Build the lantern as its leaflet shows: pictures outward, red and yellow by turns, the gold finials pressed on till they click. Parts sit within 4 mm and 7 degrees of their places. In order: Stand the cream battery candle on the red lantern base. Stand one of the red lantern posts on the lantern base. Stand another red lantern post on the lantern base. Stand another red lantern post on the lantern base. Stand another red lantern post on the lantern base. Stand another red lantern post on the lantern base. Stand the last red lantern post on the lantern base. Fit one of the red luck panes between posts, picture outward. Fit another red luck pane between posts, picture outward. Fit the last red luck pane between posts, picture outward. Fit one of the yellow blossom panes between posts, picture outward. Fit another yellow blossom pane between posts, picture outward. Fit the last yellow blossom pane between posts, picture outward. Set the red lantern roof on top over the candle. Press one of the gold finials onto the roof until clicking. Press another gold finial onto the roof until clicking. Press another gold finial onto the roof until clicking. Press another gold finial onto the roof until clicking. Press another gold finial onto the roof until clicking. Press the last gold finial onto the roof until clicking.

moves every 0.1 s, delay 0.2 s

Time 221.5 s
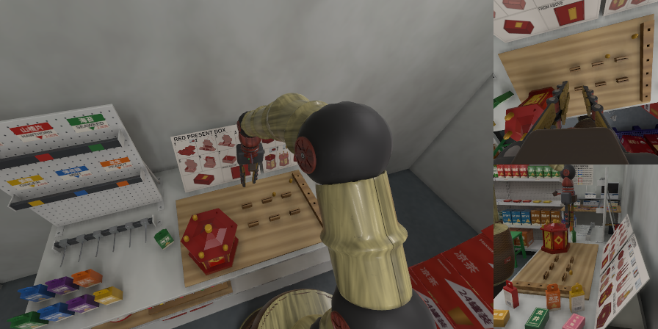C549 R510672387499600500599501510029e535547302

R546529527501508499500
R540538524501507499500
R532547519501506499500
R524552514501506499500
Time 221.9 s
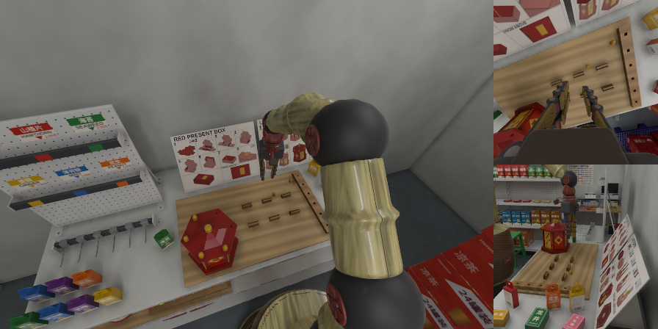C549 R529684400499600499600501499029e541554314

R516552509501506499500
R510549505501505499500
R506541502
R503533500501502500500
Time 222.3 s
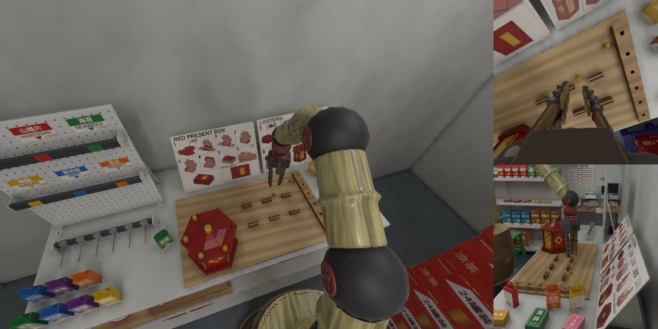C549 R537706404500600499600500490029e544567326

R501522499
R500515498
R500507499
hold
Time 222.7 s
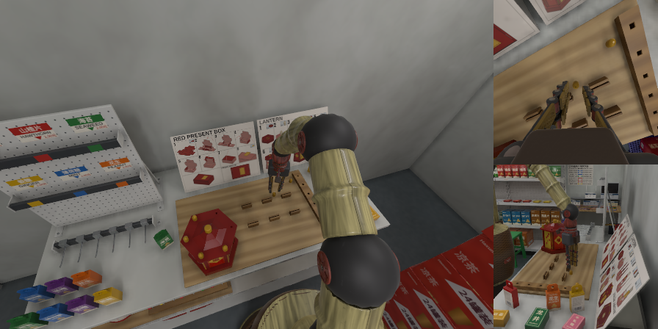C549 R537718404500600500599500488029e544573331

hold
hold
R501505498
R500512498
